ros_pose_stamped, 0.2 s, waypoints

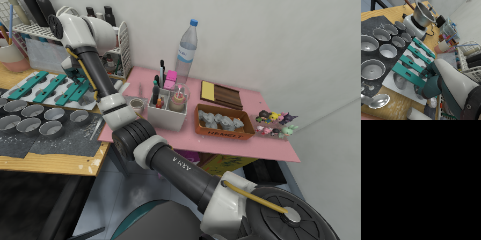R 734 -46 61, 5 -4 -100, 63 78 0, 12, tips 15 28 124, 16 65 125, 6 44 64, -10 41 58, -22 41 52. Base. Head -38 36. Camera 231 -55 429, 39 -50 -78, -57 -79 22
pose: {position: {x: 0.7336, y: -0.0458, z: 0.0611}, orientation: {x: 0.332, y: 0.943, z: -0.010, w: 0.031}}
gripper: {position: 0.0116}
thumb: {thumb_x: 0.0152, thumb_y: 0.0282, thumb_z: 0.1240}
index: {index_x: 0.0157, index_y: 0.0652, index_z: 0.1252}
middle: {middle_x: 0.0061, middle_y: 0.0445, middle_z: 0.0643}
ring: {ring_x: -0.0098, ring_y: 0.0414, ring_z: 0.0576}
little: {little_x: -0.0218, little_y: 0.0413, little_z: 0.0519}
base: {forward: 0.0000, left: 0.0000, turn_left: 0.000}
head: {pan: -0.661, tilt: 0.628}

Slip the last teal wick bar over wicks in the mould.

pose: {position: {x: 0.7339, y: -0.0458, z: 0.0554}, orientation: {x: 0.333, y: 0.942, z: -0.006, w: 0.032}}
gripper: {position: 0.0000}
thumb: {thumb_x: 0.0159, thumb_y: 0.0342, thumb_z: 0.1226}
index: {index_x: 0.0163, index_y: 0.0595, index_z: 0.1238}
middle: {middle_x: 0.0061, middle_y: 0.0446, middle_z: 0.0643}
ring: {ring_x: -0.0099, ring_y: 0.0416, ring_z: 0.0575}
little: {little_x: -0.0212, little_y: 0.0405, little_z: 0.0524}
base: {forward: -0.0001, left: 0.0000, turn_left: 0.000}
